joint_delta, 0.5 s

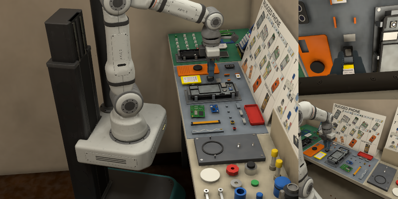R joints -30 -6 123 0 64 13, 356 174 41, 0 0 -100, 30 -95 0, 19. Torso joints 246. Camera 584 -1363 930, -25 80 -55, 96 26 -6

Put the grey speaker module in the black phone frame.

R500503508501489499512
